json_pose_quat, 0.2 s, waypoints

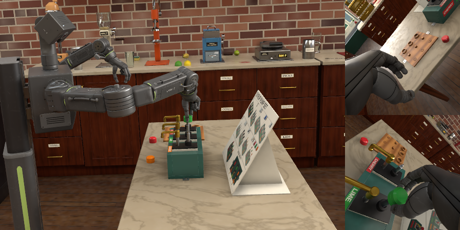R 547 -251 983, -1 1 -100, 47 88 1, 28, tips 12 18 105, 20 60 105, 5 59 105, -8 36 47, -18 35 43. L 391 332 1052, 1 0 -100, -85 52 0, 33, tips 12 -17 105, 20 -62 105, 5 -62 105, -8 -34 55, -18 -33 50. Base. Camera 19 -1919 1448, 26 93 -25, 96 -28 -5
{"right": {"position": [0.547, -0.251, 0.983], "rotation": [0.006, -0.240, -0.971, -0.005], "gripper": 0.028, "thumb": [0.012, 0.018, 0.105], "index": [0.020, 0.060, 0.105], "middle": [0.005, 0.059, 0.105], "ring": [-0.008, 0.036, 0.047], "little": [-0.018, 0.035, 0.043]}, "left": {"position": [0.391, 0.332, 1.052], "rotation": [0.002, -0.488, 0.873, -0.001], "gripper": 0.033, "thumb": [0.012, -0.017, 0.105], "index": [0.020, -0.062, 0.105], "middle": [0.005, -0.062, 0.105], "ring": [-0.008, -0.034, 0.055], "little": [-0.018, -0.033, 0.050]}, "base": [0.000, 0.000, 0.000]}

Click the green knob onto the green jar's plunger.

{"right": {"position": [0.548, -0.250, 0.970], "rotation": [0.001, -0.237, -0.972, -0.001], "gripper": 0.013, "thumb": [0.014, 0.027, 0.103], "index": [0.020, 0.055, 0.104], "middle": [0.005, 0.055, 0.104], "little": [-0.017, 0.033, 0.044]}, "left": {"rotation": [0.003, -0.489, 0.872, -0.004], "gripper": 0.032, "index": [0.021, -0.062, 0.105], "ring": [-0.009, -0.034, 0.055], "little": [-0.017, -0.033, 0.049]}, "base": [0.000, 0.001, 0.000]}
